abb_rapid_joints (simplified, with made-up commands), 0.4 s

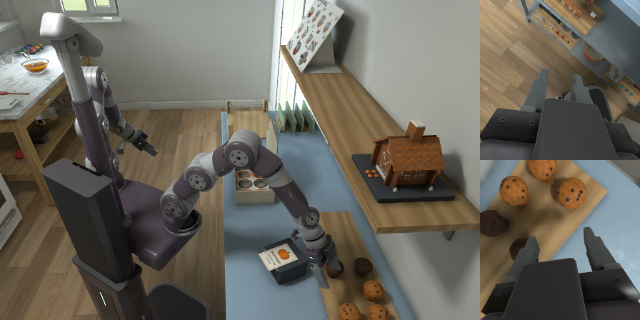R joints 76 35 2 106 -45 13 63, 151 -691 121, -4 -49 -87, -99 11 -1, 72. L joints 32 3 21 138 -86 -29 33, 365 252 138, 52 -24 -82, -43 -90 -1, 38. Torso joints 712. Base. Camera -525 -769 997, 70 42 -58, 52 -86 0
T_ROB_R: MoveAbsJ [75.8,34.8,2.3,105.7,-44.8,13.0,62.6], v10, fine, tool0;
T_ROB_R: g_MoveTo 71.9;
T_ROB_L: MoveAbsJ [32.3,2.6,21.1,137.8,-85.8,-29.2,32.5], v10, fine, tool0;
T_ROB_L: g_MoveTo 38.1;
Set_torso [711.8];
Set_base [0.0,0.0,0.0];

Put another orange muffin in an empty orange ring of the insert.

T_ROB_R: MoveAbsJ [81.5,46.7,-4.4,91.7,-28.2,19.9,44.2], v300, fine, tool0;
T_ROB_R: g_MoveTo 74.9;
T_ROB_L: MoveAbsJ [32.4,2.7,21.1,137.7,-85.8,-29.2,32.5], v10, fine, tool0;
Set_base [0.1,0.0,0.0];
